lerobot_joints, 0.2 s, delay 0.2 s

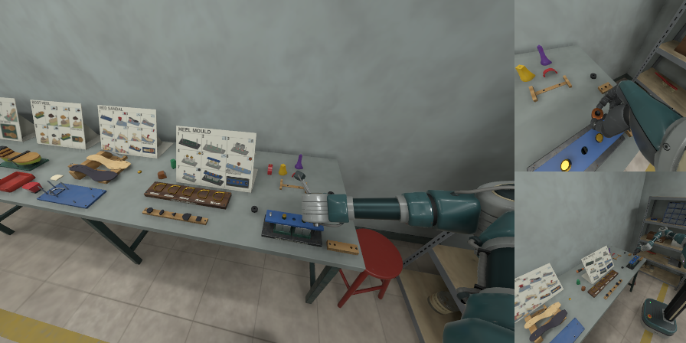R joints 90 57 -116 120 -146 84 -25, 528 -242 133, 41 16 -90, 36 -93 0, 12, tips 15 27 124, 16 63 125, 7 45 63, -10 43 56, -22 41 51. Torso joints 737. Base. Camera 137 -11 667, 75 -5 -66, -7 -100 0
{"j1.pos": 90.4, "j2.pos": 56.5, "j3.pos": -116.4, "j4.pos": 120.5, "j5.pos": -146.2, "j6.pos": 84.4, "j7.pos": -24.7, "grip.pos": 12, "thumb_x.pos": 15.5, "thumb_y.pos": 26.9, "thumb_z.pos": 124.0, "index_x.pos": 15.8, "index_y.pos": 62.7, "index_z.pos": 125.5, "middle_x.pos": 6.6, "middle_y.pos": 44.8, "middle_z.pos": 63.0, "ring_x.pos": -9.7, "ring_y.pos": 42.5, "ring_z.pos": 56.3, "little_x.pos": -21.8, "little_y.pos": 41.5, "little_z.pos": 51.1, "t1.pos": 737.5, "forward.pos": 0.0, "left.pos": 0.0, "turn_left.pos": 0.0}

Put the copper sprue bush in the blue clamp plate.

{"j1.pos": 87.4, "j2.pos": 49.4, "j3.pos": -116.1, "j4.pos": 124.1, "j5.pos": -147.3, "j6.pos": 89.4, "j7.pos": -19.0, "grip.pos": 0, "thumb_x.pos": 16.4, "thumb_y.pos": 37.9, "thumb_z.pos": 121.2, "index_x.pos": 17.2, "index_y.pos": 51.8, "index_z.pos": 122.2, "middle_x.pos": 6.6, "middle_y.pos": 44.8, "middle_z.pos": 63.3, "ring_x.pos": -9.9, "ring_y.pos": 42.1, "ring_z.pos": 56.6, "little_x.pos": -21.4, "little_y.pos": 41.3, "little_z.pos": 51.2, "t1.pos": 737.1, "forward.pos": 0.2, "left.pos": 0.0, "turn_left.pos": 0.0}
